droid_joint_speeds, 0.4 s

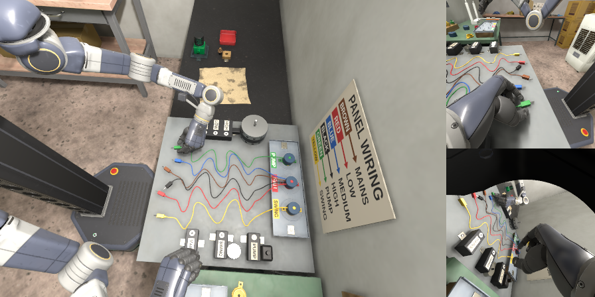R joints 26 43 10 81 66 -116 -102, 527 -265 172, 54 33 -78, -13 94 31, 11, tips 15 28 125, 15 64 125, 6 43 74, -10 40 66, -21 39 60. L joints 37 52 -70 63 98 -98 -48, 411 123 16, -60 -7 -79, -12 99 0, 11, tips 15 -29 124, 15 -65 126, 6 -44 75, -10 -40 66, -22 -39 60. Torso joints 483. Base. Camera 577 -251 752, 0 46 -89, 100 5 3

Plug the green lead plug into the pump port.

[0.00, 0.00, 0.00, 0.00, 0.00, 0.00, 0.00, 0.89, 0.000, 0.000, 0.000, 0.000, 0.000, 0.000, 0.000, 0.000, 0.000, 0.000, 0.000, 0.000, 0.000, 0.000, 0.000, -0.01, -0.01, 0.00, -0.02, -0.01, 0.01, -0.01, 0.94, -0.001, -0.012, 0.001, 0.001, 0.017, 0.000, 0.000, 0.000, 0.000, 0.000, 0.000, 0.000, 0.000, 0.000, 0.000, 0.000, 0.000, 0.000, 0.000]
